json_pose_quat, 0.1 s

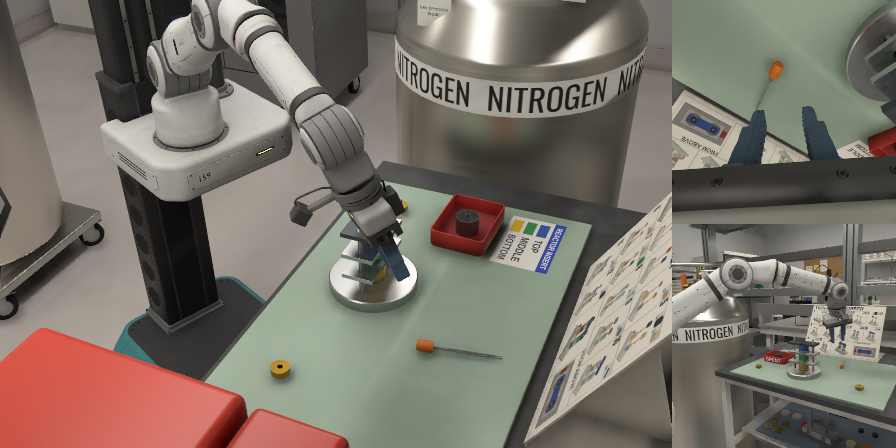R 815 -94 159, 28 24 -93, -91 38 -17, 34. Base. Camera 1519 -741 900, -65 50 -57, 64 77 -5
{"arm": {"position": [0.815, -0.094, 0.159], "rotation": [0.186, -0.556, 0.810, 0.022], "gripper": 0.034}, "base": [0.000, 0.000, 0.000]}

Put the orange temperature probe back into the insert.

{"arm": {"position": [0.828, -0.100, 0.139], "rotation": [0.219, -0.493, 0.841, 0.040]}, "base": [0.000, 0.000, -0.001]}
